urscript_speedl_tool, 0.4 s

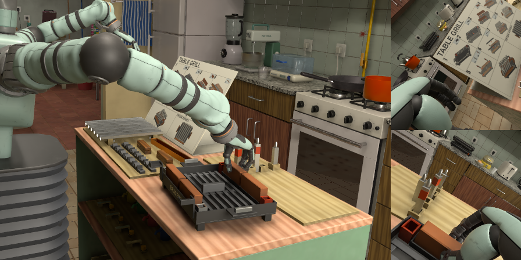R 119 397 1094, -6 97 24, 95 -1 31, 14, tips 13 25 105, 17 50 106, 4 52 105. L -255 223 1797, 0 100 -1, -100 0 -2, 40, tips 13 -13 104, 18 -65 105, 3 -66 105. Base. Camera 1340, 1 27 96, 100 -4 0

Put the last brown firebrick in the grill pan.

speedl(in_tool([0.001, 0.000, 0.001, 0.00, 0.00, 0.00]), a=5) # right
rq_move(185) # right
set_thumb([-0.006, -0.046, 0.009]) # right
set_index([0.001, 0.042, 0.010]) # right
set_middle([0.000, 0.021, 0.005]) # right
speedl(in_tool([0.000, 0.000, 0.000, 0.00, 0.00, 0.00]), a=5) # left
rq_move(129) # left
set_thumb([0.000, 0.000, 0.000]) # left
set_index([0.000, 0.000, 0.000]) # left
set_middle([0.000, 0.000, 0.000]) # left
set_base([0.000, 0.000, 0.000])
